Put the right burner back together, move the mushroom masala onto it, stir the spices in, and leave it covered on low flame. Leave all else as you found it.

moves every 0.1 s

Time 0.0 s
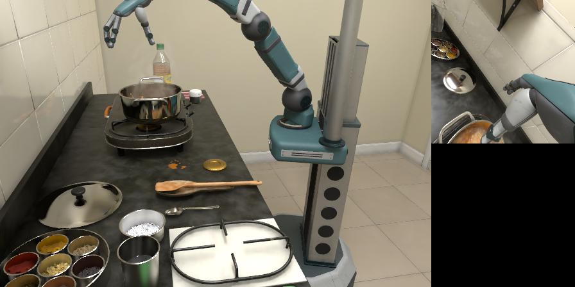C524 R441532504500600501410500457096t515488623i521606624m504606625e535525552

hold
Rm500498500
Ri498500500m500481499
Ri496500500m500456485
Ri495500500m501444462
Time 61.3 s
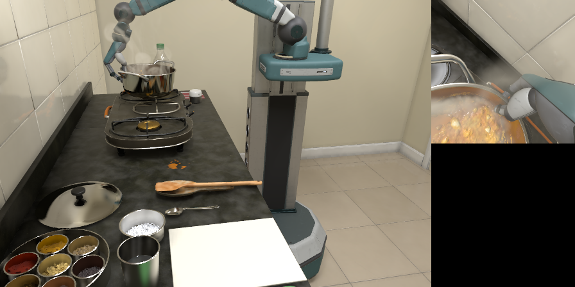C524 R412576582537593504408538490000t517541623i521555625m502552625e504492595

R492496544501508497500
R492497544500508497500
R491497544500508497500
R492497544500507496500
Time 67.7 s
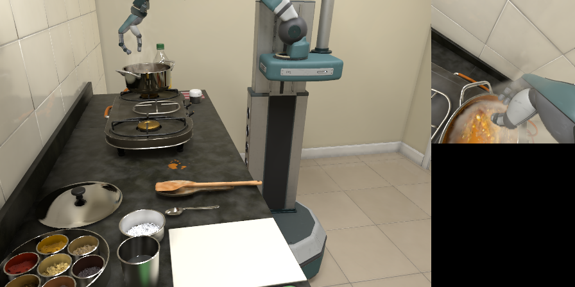C524 R417554612520598498402521507030t515524624i521570625m504569625e519472608

hold
hold
R500499500
Rt500499501i500502501m500499500
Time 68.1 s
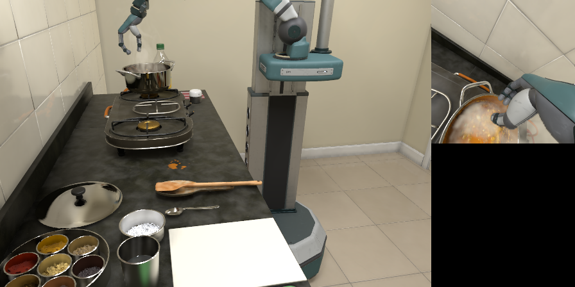C524 R417554611521598498402521507030t515524624i521570625m504569625e519472608

R500500500t500491502i499510502m500491494
Rt500479502i497523502m501478478
Rt500471499i495531498m502478463
Rt500471497i495526496m502486460
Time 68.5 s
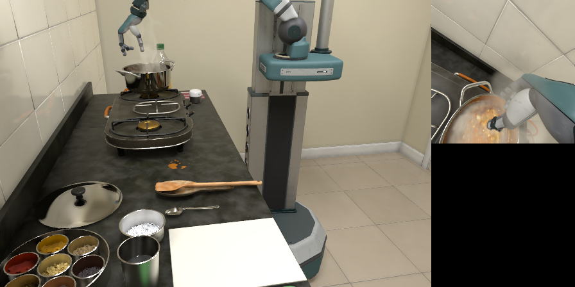C524 R417554611521598498402521507048t515507626i519591628m505549605e519472608

Rm501496473
Rm500497488
Rm500498493
hold
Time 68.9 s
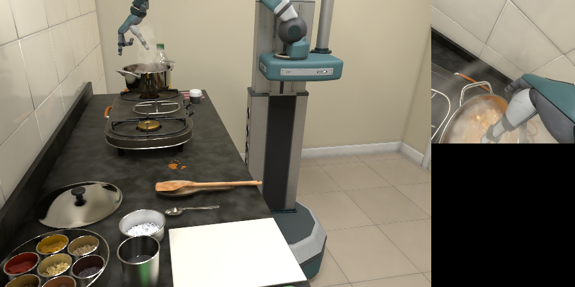C524 R417554611521598498402521507072t515488623i515606624m506543577e519472608

R505501494500498501500t500511501i500489501
R515503482501495501500
R526505470502491502500t500514501i500487501
R533506462502488502500t500510496i500487490
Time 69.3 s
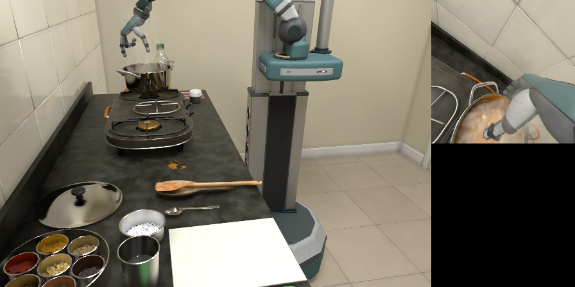C524 R422556605519598501402519501055t515499624i515594625m506543574e523468605

R536507458502487503500t500512490i500486486
R536508457502486503500t501513483i501488483
R537508457502486502500i501491490
R537508456502486502500t501511491i501490496
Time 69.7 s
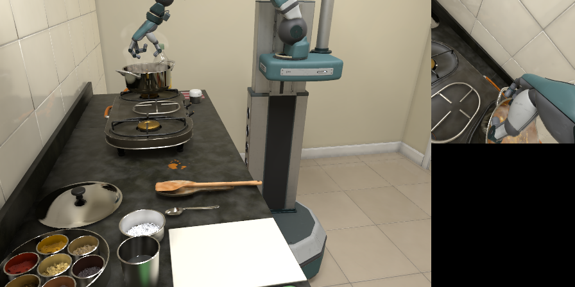C524 R435559591515599507402516485033t516513613i516578610m506543574e534461600

R537508456502485503500t501511496i501492499
R537508455502485503500
R537508455502484503500t499500499i500497499
R537508455502484503500t499504498i501492497m500500498
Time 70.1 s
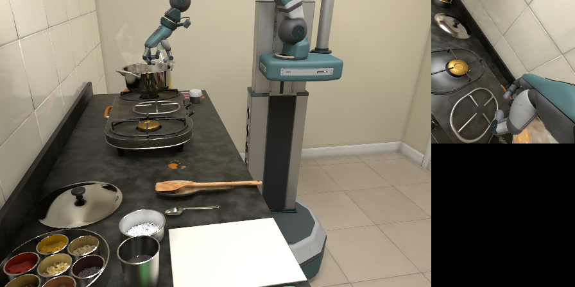C524 R451562571507599514408512463017t517524606i517569608m506543574e543456595

R537508456502484503500t500499500i500499500m500501500
R537508455501484503500t501502500m500500501
R538508455501483503500
R538508455501482503500
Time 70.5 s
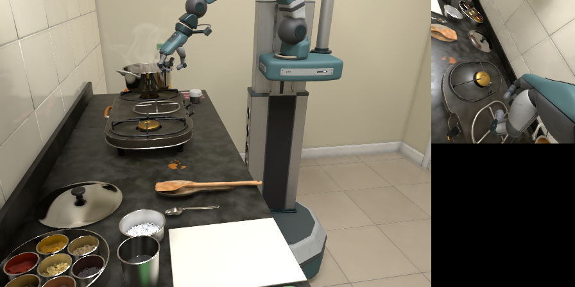C524 R463565556500599517417509445016t517525606i517567607m506543574e549454592

R538508455501482503500
R538510455501482503500
R537511455501483503500
R536513454500483503500
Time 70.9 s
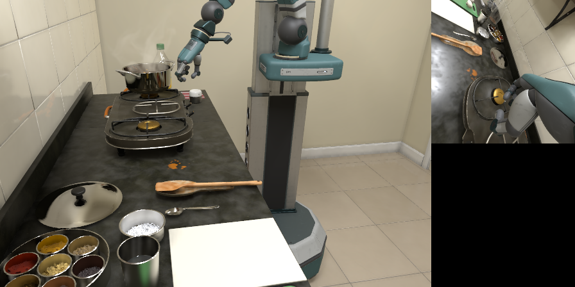C524 R479569537489598518435507424016t517525606i517568607m506543575e553454587

R535514453500483503500
R533515453500483503500
R532517453500484503500
R531519453500485502500
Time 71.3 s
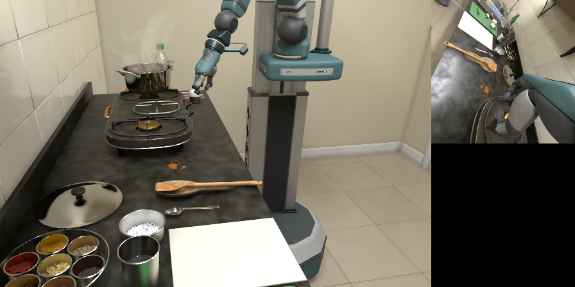C524 R492575519481597515455505411016t517525606i517568607m506543575e553456579

R530520453500486502500
R529521453499486502500
R527522453499487502500
R526524453499488502500
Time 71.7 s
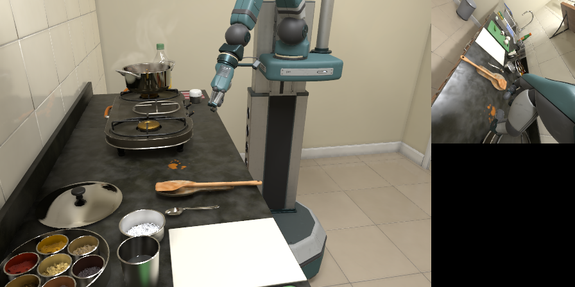C524 R502584501475596511473504404016t517525606i517568607m506543575e551461567

R525525453499489502500
R524526453499489502500
R524526454499490501500
R524525454499490501500
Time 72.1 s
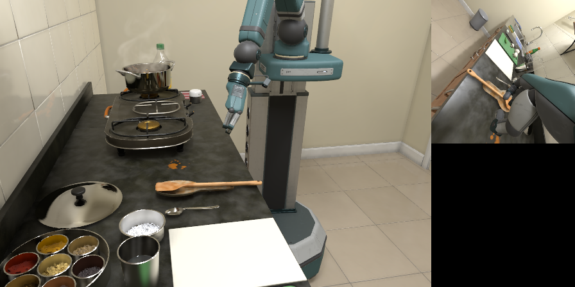C524 R511594482472596506488503401016t517525606i517568607m506543575e550470554

R524525454499490502500
R524525455499491502500
R521522460499492501500
R517518468499494501500
